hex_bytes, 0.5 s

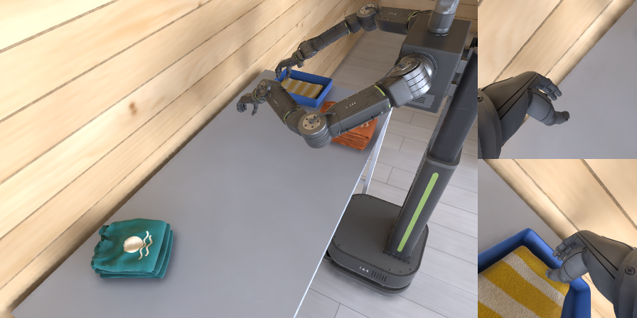R 180 912 1579, -12 99 5, -91 -12 40, 26, tips 13 20 105, 17 59 105, 3 59 105, -11 60 102, -23 61 92. L 1 858 1218, -10 99 9, 74 14 -65, 32, tips 13 -17 104, 18 -62 105, 4 -62 105, -11 -62 102, -23 -64 92. Base. Camera 981, -3 68 73, 100 5 0

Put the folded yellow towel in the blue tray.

7C58326068117F4885AC48008008008008008008008008008008008008008008008008008008008008009A5800800800800800800800800800800800800800800800800800800
